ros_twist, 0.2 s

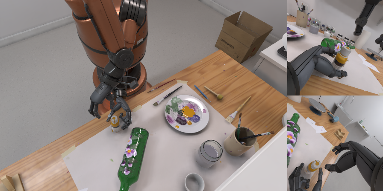R 476 -294 901, 15 -6 -99, 6 -100 7, 45, tips 12 11 104, 20 68 105, 5 68 105, -8 34 55. L 491 -268 797, 45 -85 -26, -89 -47 0, 60, tips 13 -3 105, 20 -76 105, 5 -76 106, -8 -35 52. Camera 841 -376 1490, -47 33 -82, 57 82 0

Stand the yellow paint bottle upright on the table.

right_twist: {linear: {x: -0.062, y: -0.061, z: 0.058}, angular: {x: -0.23, y: -0.46, z: 0.37}}
right_gripper: {position: 0.045}
right_thumb: {thumb_x: 0.000, thumb_y: 0.000, thumb_z: 0.000}
right_index: {index_x: 0.000, index_y: 0.000, index_z: 0.000}
right_middle: {middle_x: 0.000, middle_y: 0.000, middle_z: 0.000}
right_ring: {ring_x: 0.000, ring_y: 0.000, ring_z: 0.000}
left_twist: {linear: {x: -0.042, y: 0.083, z: 0.020}, angular: {x: 0.00, y: 0.00, z: 0.00}}
left_gripper: {position: 0.061}
left_thumb: {thumb_x: 0.000, thumb_y: 0.000, thumb_z: 0.000}
left_index: {index_x: 0.000, index_y: 0.000, index_z: 0.000}
left_middle: {middle_x: 0.000, middle_y: 0.000, middle_z: 0.000}
left_ring: {ring_x: 0.000, ring_y: 0.002, ring_z: 0.005}
